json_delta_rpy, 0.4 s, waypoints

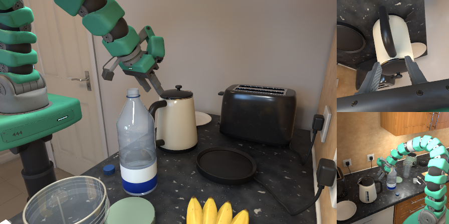R 527 156 235, 12 56 -82, -97 22 1, 49. Camera 906 -371 385, -49 80 -33, 86 52 -2

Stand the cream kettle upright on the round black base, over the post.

{"arm": {"position": {"x": 6.0, "y": 29.0, "z": -102.3}, "rotation": {"roll": -0.1, "pitch": -0.2, "yaw": 0.1}}}
